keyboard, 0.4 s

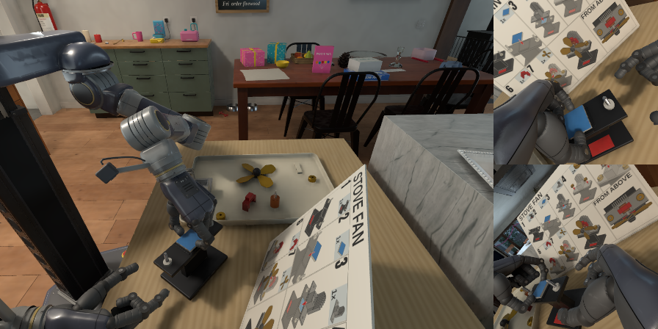R -178 412 248, 57 18 80, 82 1 -58, 46, tips 15 5 124, 15 88 125, 6 44 74, -10 40 66, -21 39 60. L -115 409 333, -5 100 -8, -82 0 57, 22, tips 17 -21 107, 17 -71 108, 6 -45 62, -10 -42 56, -22 -42 51. Base. Camera 497, 0 56 83, 100 1 0

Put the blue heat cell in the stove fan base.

L> f2 z2 thumb 0 6 1 index 0 -7 1
